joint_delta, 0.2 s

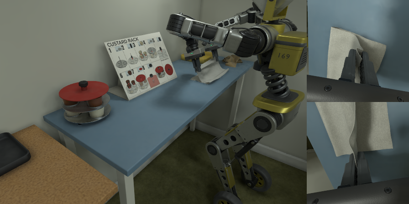R joints 106 33 -118 92 -62 87 -50, 408 -172 66, -35 -7 -93, 92 17 -36, 2. L joints 105 30 -114 102 -59 78 -18, 359 97 65, -35 -6 -93, 92 17 -36, 9. Torso joints 351. Base. Camera -343 1077 463, 66 -59 -46, -66 -75 0

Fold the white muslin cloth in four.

R490488499480500506489498 L490499500482505505484496 B500500500
